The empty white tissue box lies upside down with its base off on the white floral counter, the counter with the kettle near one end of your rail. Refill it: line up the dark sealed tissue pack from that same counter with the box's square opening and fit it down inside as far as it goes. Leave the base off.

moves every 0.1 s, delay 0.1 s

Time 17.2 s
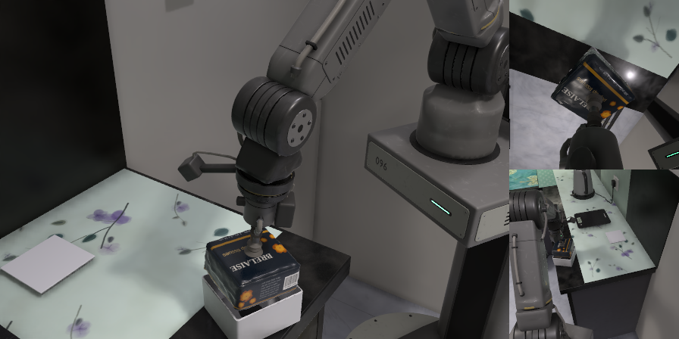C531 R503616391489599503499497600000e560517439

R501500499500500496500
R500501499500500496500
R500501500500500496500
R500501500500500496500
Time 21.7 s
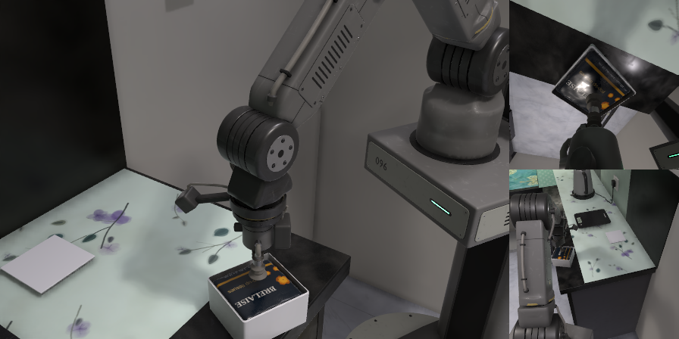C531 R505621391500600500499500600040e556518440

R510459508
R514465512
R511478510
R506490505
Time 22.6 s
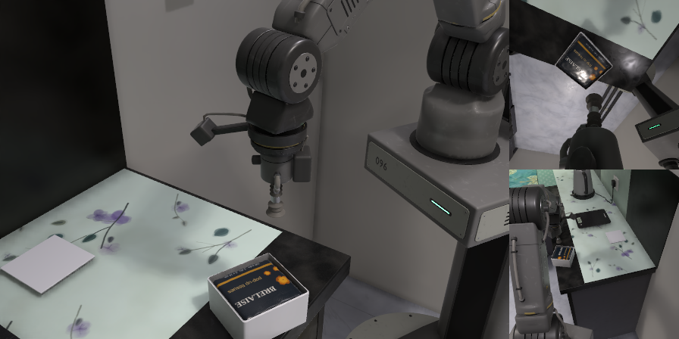C531 R510603396500600500499500600040e564510448

hold
hold
hold
hold
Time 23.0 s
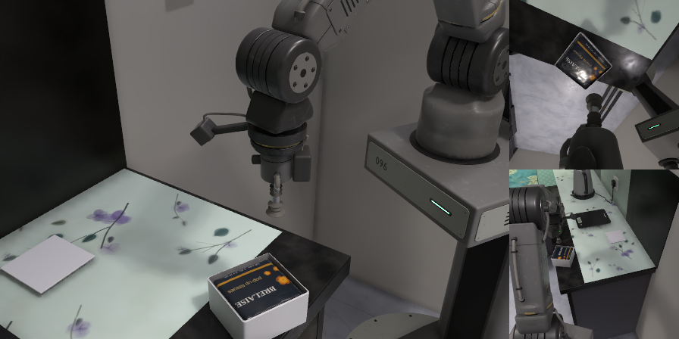C531 R510603396500600500499500600040e564510448

hold
hold
hold
hold
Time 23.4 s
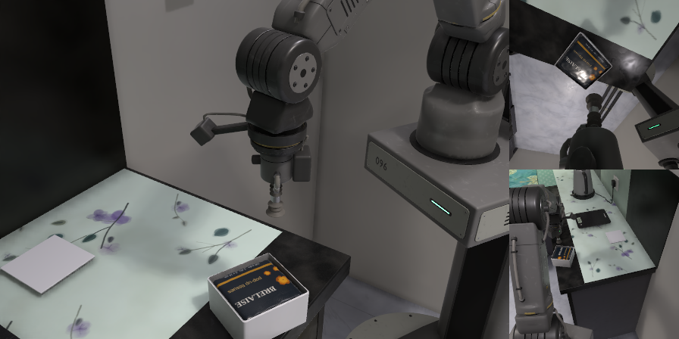C531 R510603396500600500499500600040e564510448

done
